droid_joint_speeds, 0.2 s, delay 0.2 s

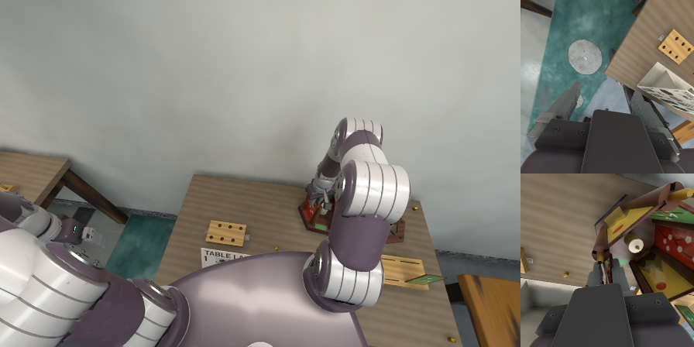R joints 23 39 55 73 0 13 -27, 386 -329 176, 1 0 -100, 5 -100 0, 20. L joints 47 16 15 119 0 31 -46, 280 420 406, -1 -1 -100, 0 -100 1, 94. Torso joints 952. Base. Camera 13 -15 1016, 55 -12 -83, -21 -98 0

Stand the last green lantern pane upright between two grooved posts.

[-0.01, -0.22, 0.00, 0.16, -0.02, 0.06, 0.02, 0.72, 0.01, 0.00, 0.00, 0.00, 0.00, 0.00, -0.01, 0.00, 0.001, 0.000, 0.000, 0.00]
